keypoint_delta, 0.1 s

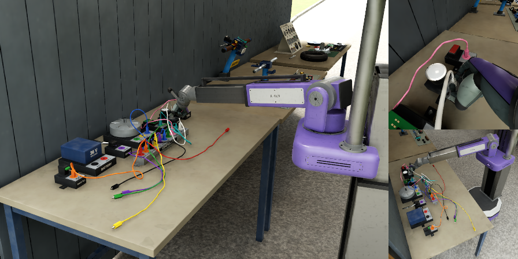R -113 766 2129, -57 82 10, 37 15 92, 0, tips 19 37 104, 19 60 104, 7 33 70, -8 29 63, -17 31 56. Base. Camera 805, 0 37 93, 100 -1 0

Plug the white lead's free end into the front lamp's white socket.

R500505500501500499501500499t501499500i500501500m500500499r499500500l499500500 B500500500
